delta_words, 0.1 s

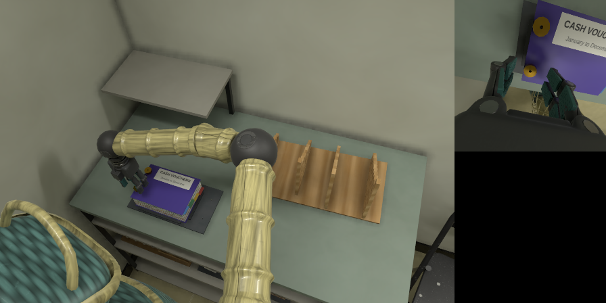R -452 1087 681, -1 100 0, 90 0 -44, 60. Base. Camera 1213, -9 80 59, 99 11 0

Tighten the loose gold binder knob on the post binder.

R up 47 B500500500
